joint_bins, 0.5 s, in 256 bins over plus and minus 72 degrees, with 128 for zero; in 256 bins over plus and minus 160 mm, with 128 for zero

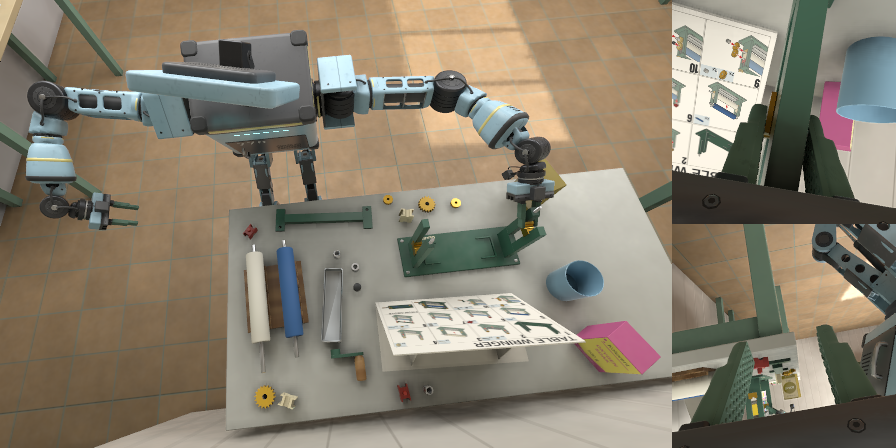R joints 62 107 -67 99 -29 79 -121, 279 -485 936, -5 77 -64, -100 -7 0, 49. L joints 116 91 -84 64 -65 51 144, 504 754 1057, 78 0 -62, -1 100 0, 26. Torso joints 421. Base. Camera 808 174 1962, -37 2 -93, 11 99 -2

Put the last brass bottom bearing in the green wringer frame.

128 128 128 128 128 128 128 113 114 128 118 129 148 110 115 0 128 128 128 128
